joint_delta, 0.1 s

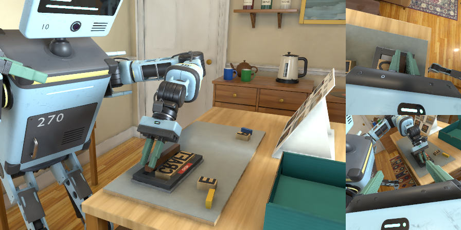R joints 94 56 -16 107 -47 88 -22, 415 -236 330, -1 91 -41, 100 -3 -9, 110. L joints 132 31 -103 102 -75 42 -12, 533 -1 72, 14 -61 -78, -98 -22 0, 17. Torso joints 357. Base. Camera 1055 -506 426, -62 72 -29, 75 66 1

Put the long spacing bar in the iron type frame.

R500500500500500500499500 L493500497499493493499483 B500500500
